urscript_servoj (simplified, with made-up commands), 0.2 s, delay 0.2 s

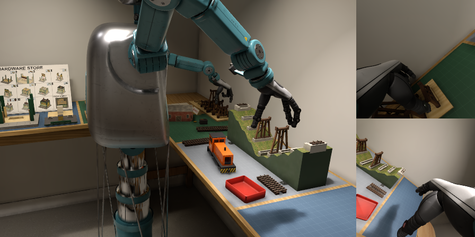R joints 11 132 -31 129 85 -17 42, 372 -428 307, 0 0 -100, 100 0 0, 96, tips 15 -12 123, 21 106 124, 4 106 125. L joints 57 57 -63 65 62 -42 20, 578 480 113, 0 -1 -100, -99 -14 0, 53, tips 15 0 124, 15 -92 125, 6 -43 74. Torso joints 397. Base. Camera -95 -1207 608, 22 92 -32, 97 -23 2
right: servoj([0.1936, 2.2985, -0.5490, 2.2479, 1.4813, -0.2998, 0.7299])
right: rq_move(0)
right: set_thumb([0.015, -0.012, 0.123])
right: set_index([0.021, 0.106, 0.124])
right: set_middle([0.004, 0.106, 0.125])
left: servoj([0.9915, 0.9923, -1.0980, 1.1417, 1.0881, -0.7319, 0.3519])
left: rq_move(115)
left: set_thumb([0.015, 0.000, 0.124])
left: set_index([0.015, -0.092, 0.125])
left: set_middle([0.006, -0.043, 0.074])
set_torso([0.397])
set_base([0.000, 0.000, 0.0000])

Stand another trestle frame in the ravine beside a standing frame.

left: servoj([0.9850, 0.9864, -1.0960, 1.1173, 1.0987, -0.7182, 0.3299])
left: rq_move(116)
left: set_thumb([0.015, 0.000, 0.125])
left: set_middle([0.006, -0.043, 0.073])
